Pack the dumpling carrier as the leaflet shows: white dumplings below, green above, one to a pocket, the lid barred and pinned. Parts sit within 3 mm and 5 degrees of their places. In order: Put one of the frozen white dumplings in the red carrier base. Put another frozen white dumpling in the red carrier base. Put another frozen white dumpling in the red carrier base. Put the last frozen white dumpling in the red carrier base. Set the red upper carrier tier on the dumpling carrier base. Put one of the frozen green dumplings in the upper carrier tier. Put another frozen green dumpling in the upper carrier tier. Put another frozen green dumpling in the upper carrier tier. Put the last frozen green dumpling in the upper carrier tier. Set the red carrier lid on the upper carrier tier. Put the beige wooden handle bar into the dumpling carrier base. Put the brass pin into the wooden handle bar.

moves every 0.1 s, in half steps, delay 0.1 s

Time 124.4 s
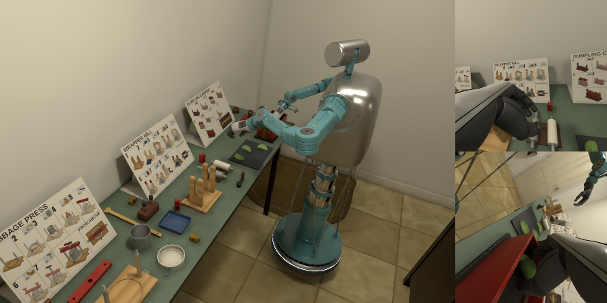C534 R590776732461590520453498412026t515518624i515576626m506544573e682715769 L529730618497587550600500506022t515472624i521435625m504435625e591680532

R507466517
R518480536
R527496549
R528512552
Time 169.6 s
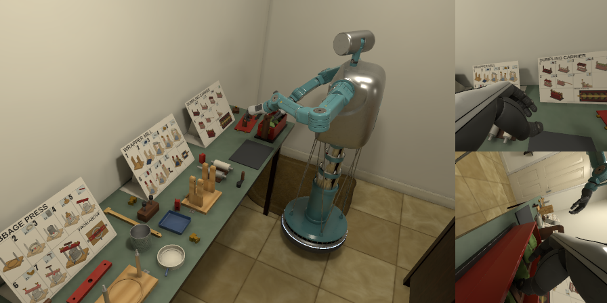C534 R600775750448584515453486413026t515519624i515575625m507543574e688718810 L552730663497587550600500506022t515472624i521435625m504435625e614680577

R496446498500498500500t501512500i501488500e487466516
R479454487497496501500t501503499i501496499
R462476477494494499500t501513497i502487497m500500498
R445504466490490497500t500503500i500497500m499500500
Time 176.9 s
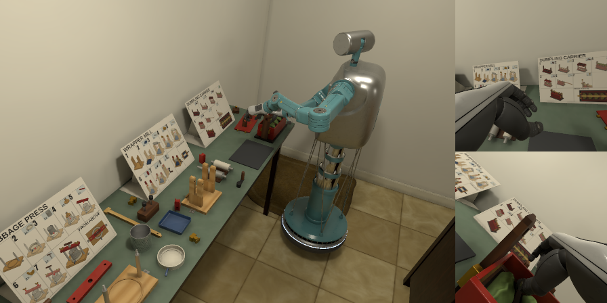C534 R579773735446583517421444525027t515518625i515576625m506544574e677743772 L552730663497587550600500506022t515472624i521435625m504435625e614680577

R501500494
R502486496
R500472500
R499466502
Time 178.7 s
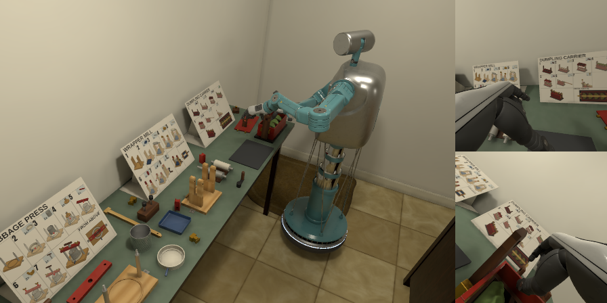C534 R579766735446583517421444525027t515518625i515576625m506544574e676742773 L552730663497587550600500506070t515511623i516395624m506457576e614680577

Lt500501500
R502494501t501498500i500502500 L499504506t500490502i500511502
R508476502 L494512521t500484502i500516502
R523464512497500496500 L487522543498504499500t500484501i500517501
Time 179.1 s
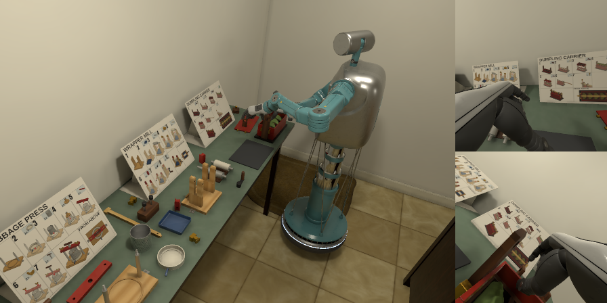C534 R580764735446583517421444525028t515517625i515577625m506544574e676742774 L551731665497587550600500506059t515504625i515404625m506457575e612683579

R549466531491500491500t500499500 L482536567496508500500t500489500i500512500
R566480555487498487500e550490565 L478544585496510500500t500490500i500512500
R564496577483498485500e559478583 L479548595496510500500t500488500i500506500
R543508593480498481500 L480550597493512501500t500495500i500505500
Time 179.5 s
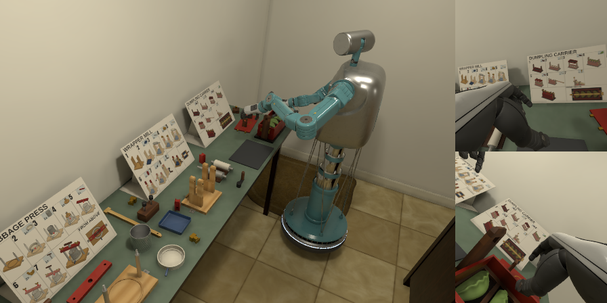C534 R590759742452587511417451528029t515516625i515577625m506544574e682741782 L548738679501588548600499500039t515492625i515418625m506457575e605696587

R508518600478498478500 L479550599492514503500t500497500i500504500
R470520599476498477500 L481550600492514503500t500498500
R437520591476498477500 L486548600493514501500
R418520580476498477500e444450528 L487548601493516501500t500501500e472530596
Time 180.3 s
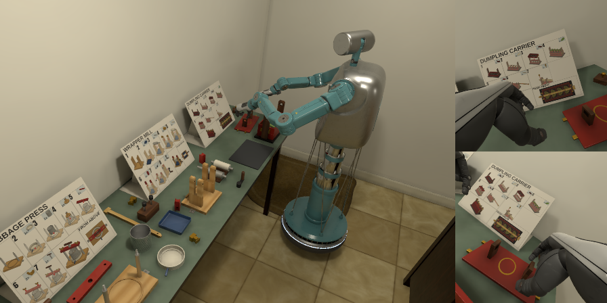C534 R572768777482596479407490535029t515516625i515577625m506544574e676723800 L542759722509593536598499478028t515484624i515425625m506457574e591717628

R447528547489498490500 L507542602494514504500m500500501
R469522531495498493500 L517542600494512504500i500498500
R488512514497500496500 L527540594496510503500e514502592
L531538580496508503500e517500578
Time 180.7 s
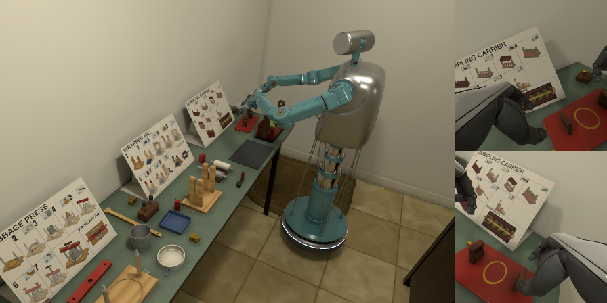C534 R562773786489595471406500534029t515516625i515577625m506544574e663718795 L545768743511595530595499469028t515483624i515423625m506457574e591719650

L530530557
R500502500 L522522536500502500500
L511510514
hold
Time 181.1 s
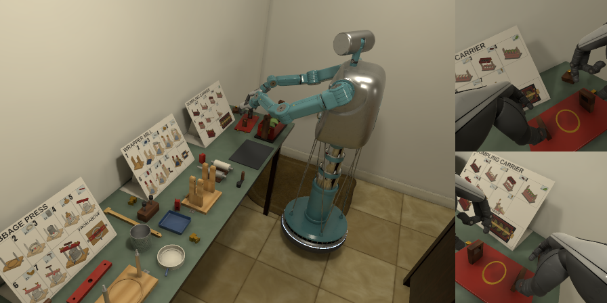C534 R562774786489595471406500535029t515516625i515577625m506544574e662717795 L551773754511595529594500466028t515483624i515423625m506457575e595719663

L501500498
hold
R501506498 L500508500
R503522499 L498522499
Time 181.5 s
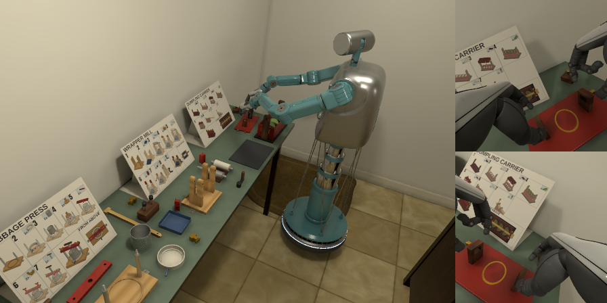C534 R562774786489595471406500535029t515516625i515577625m506544574e662717795 L551774754511595529594500466028t515483624i515423625m506457575e595720663

R502536501 L498534499499500502500
R500540500 L498538499
R500534500 L499532502
R500526500 L500524500
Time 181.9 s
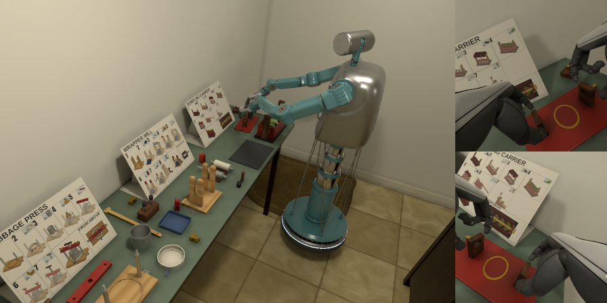C534 R563781786489595471406500535029t515516625i515577625m506544574e661720791 L550781754510595529594500466028t515483624i515423625m506457575e598722666

R501518498 L500516500
L500510500
hold
hold
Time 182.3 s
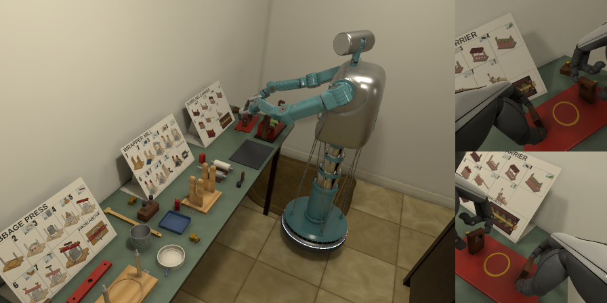C534 R563784786489595471406500535029t515516625i515577625m506544574e661721790 L550784754510595529594500466028t515483624i515423625m506457575e598722666

Rt500505500i500496500 Lt500495500i500504500
Ri500495500
Rt500505500 Lt500495500i500505500
Rt500505500i500495500 Lt500496500i500504500
Rt500505500i500496500 Lt500496500i500504500
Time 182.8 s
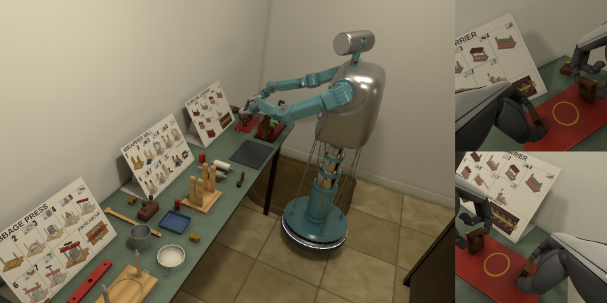C534 R563784786489595471406500535023t516521625i515573625m506544574e661721790 L550784754510595529594500466022t515479624i515427625m506457575e598722666

Ri500496500 Lt500496500i500504500
Rt500505500i500495500 Lt500496500i500504500
Rt500505500i499500500 Lt500501500i500504500
Rt500501500i500499500 Lt500499500i499500500
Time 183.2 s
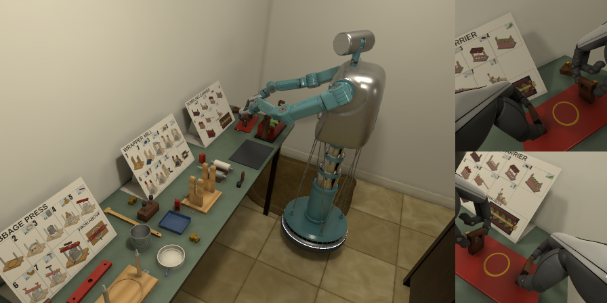C534 R563784786489595471406500535017t516525625i515570626m506544574e661721790 L550784754510595529594500466017t515476625i515430625m506457575e598722666

Rt500507498i501493498m500500499 Lt500494499i500505499m500500499
Rt501512497i502486497m500500497 Lt501487497i501510497m500500497
Rt501515496i502483496 Lt501483496i502515496
Rm500500497 Lt501485496m500500497
Rt501516496i502484496m500500497 Lt501485496i502515496m500500497
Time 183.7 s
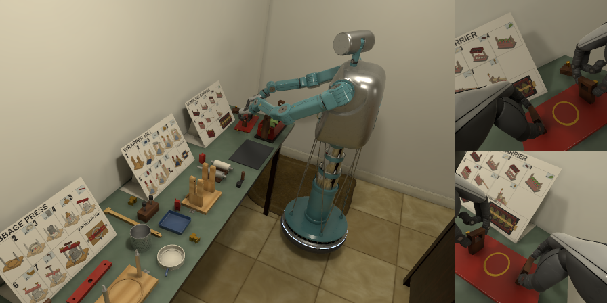C534 R563784786489595471406500535014t516527625i516568625m506544571e661721790 L550784754510595529594500466014t515474624i515432625m506457572e598722666

Rm500500497 Lm500500497
Rm500500497 Lt501485496m500500497
Lm500500497
Rm500500497
Lm500500497
R500496500 L500494500
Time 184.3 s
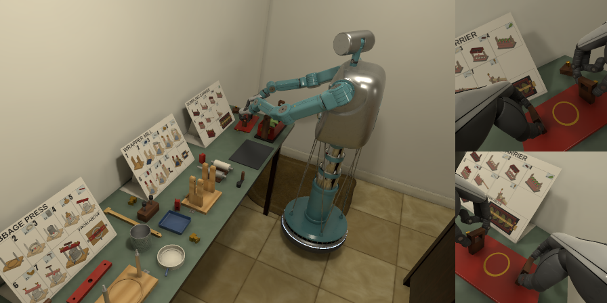C534 R563784786489595471406500535014t516527625i516568625m506544566e661721790 L550784754510595529594500466014t515474624i515432625m506457567e598722666

R500486500m500500497 L500486500m500500497
R500470500 L500470500
R503452499 L504452500
R508434497e516478535 L508432497m500499499
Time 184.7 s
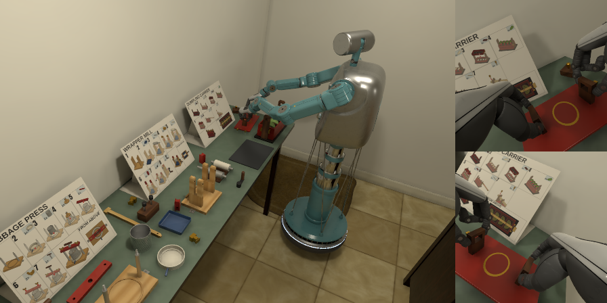C534 R563781786489595471406500535014t516527625i516568625m506544564e662720792 L550781754510595529594500466014t515474624i515432625m506457564e598722665

R517416493 L517416493e475480470
R528408489 L525408490500502500500e472476466
R535406484498504499500 L531408487501504498500e474476467
R541408480498506499500 L533408483501506498500
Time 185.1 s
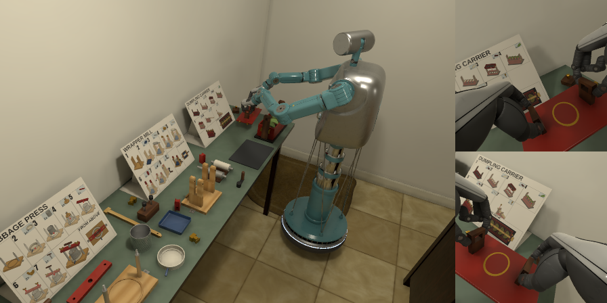C534 R567762784489595472406499535014t516527625i516568625m506544563e668714802 L555762752510595529594501465015t515474624i515432625m506456563e592717658

R546412476500506500500 L539410479500508500500
R554416473500506500500 L546416476498510499500
R561422468498508499500 L552422472498510499500
R569430461499508497500 L559430467498508499500
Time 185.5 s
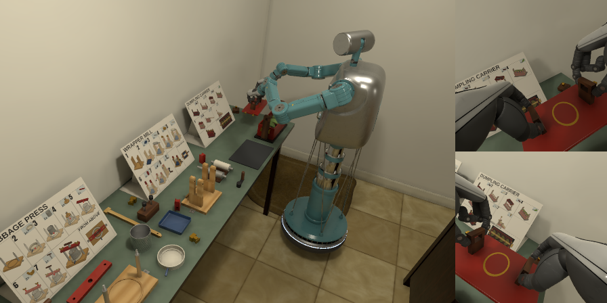C534 R577744779487595472408499540014t516527625i516568625m506544563e675711809 L563744748512595528592501460015t515474624i515432625m506456563e588713651

R578442456499508497500 L567440460500508500500e490484466
R582456452498506499500 L573456456501508498500e494490463
R587476447498506499500 L578476452499508497500e498502463
R580494448499506497500 L573494452498506499500e502510465
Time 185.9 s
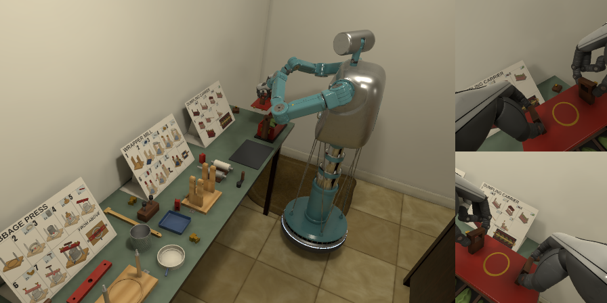C534 R594733769485595472411499545014t516527625i516568625m506544563e681710812 L578732739513595528589501455015t515474624i515432625m506456563e587711644

R559508458 L556508459498504499500
R536512469 L535514470
R517508484 L516510486
R504502496500500500500
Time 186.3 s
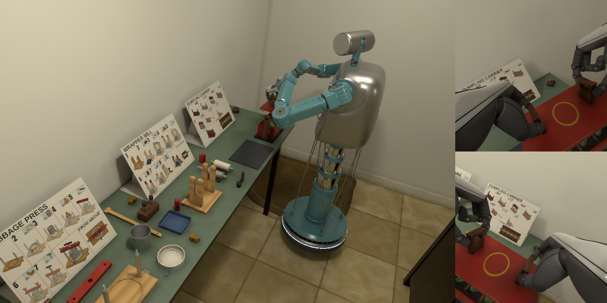C534 R604734762485595473412500548014t516527625i516568625m506544563e683712812 L588733732514595527588501453015t515474624i515432625m506456563e588713639

hold
hold
R498512499500498500500 L500510500
R498522499 L500522500
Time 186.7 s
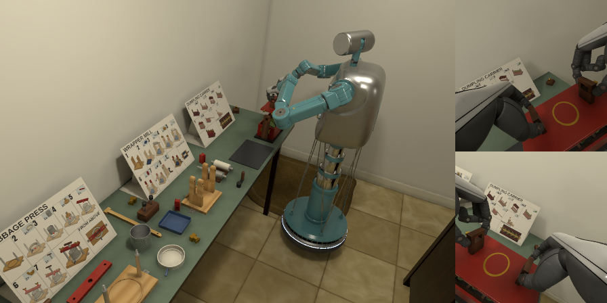C534 R605734761485595473412500548014t516527625i516568625m506544563e683712812 L588734731514595527588500453015t515474624i515432625m506456563e588714639

R500526500500498500500 L500528500
R500524500e508502502 L500524500
R500524500 L501524498
R500524500 L500524500502498501500
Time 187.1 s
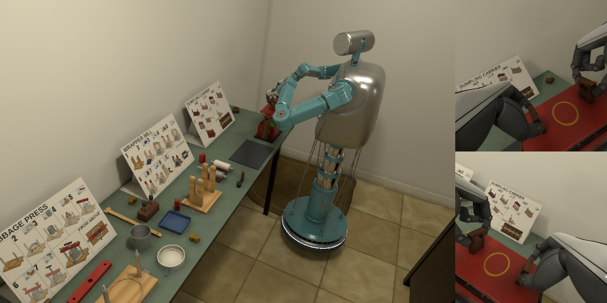C534 R605740761485595473412500547014t516527625i516568625m506544563e685714812 L588739731514595527588500453015t515474624i515432625m506456563e589717637

R500532500 L500530500
R500538500 L500538500
R500546500 L500548500
R500550500 L502552501
